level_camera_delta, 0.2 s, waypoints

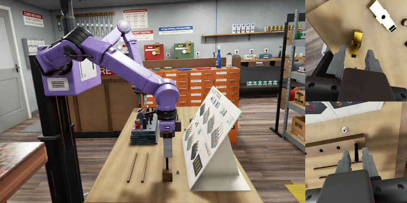R 37 359 700, 0 100 0, -7 0 -100, 26. L -94 395 1533, 0 100 0, 77 0 -64, 42. Base. Camera 474, -1 25 97, 100 5 0

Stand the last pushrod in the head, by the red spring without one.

R500505500500501500500 L500500500 B500500500
